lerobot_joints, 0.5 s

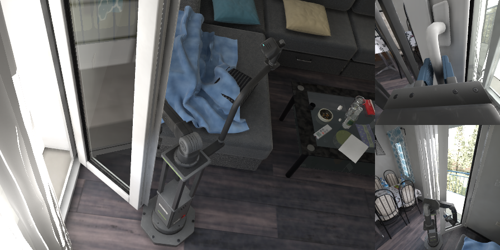R joints 11 98 74 44 107 5, 232 45 694, -59 79 19, 80 59 2, 23. Camera -555 790 2531, 35 -46 -81, -64 -75 15
{"j1.pos": 10.6, "j2.pos": 98.2, "j3.pos": 73.9, "j4.pos": 44.0, "j5.pos": 106.7, "j6.pos": 4.7, "grip.pos": 24}

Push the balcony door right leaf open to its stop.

{"j1.pos": 10.6, "j2.pos": 98.0, "j3.pos": 74.2, "j4.pos": 43.8, "j5.pos": 106.4, "j6.pos": 4.6, "grip.pos": 53}
